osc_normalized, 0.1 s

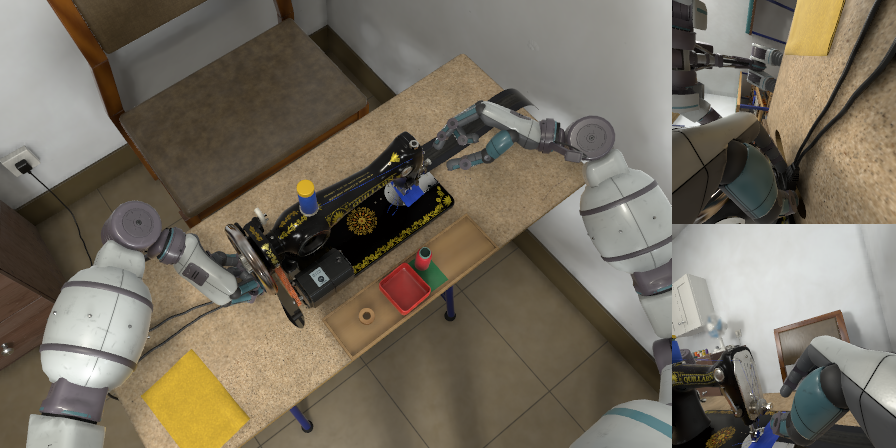R 673 -425 857, 24 82 -51, 91 -1 41, 13, tips 21 35 153, 23 81 155, 9 55 93. L 721 8 783, -1 -68 -74, 100 0 -1, 17, tips 22 -32 153, 23 -82 155, 9 -56 79. Base. Camera 324 61 1800, 35 -21 -91, -59 -81 -3

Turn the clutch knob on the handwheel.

[0.000, 0.000, 0.000, 0.000, 0.000, 0.000, 0.79, 0.000, 0.000, 0.000, 0.000, 0.000, 0.000, 0.000, 0.000, 0.000, 0.000, 0.053, 0.057, 0.000, 0.000, 0.000, 0.73, 0.000, 0.000, 0.000, 0.000, 0.000, 0.000, 0.000, 0.000, 0.025, 0.000, 0.000, 0.000]
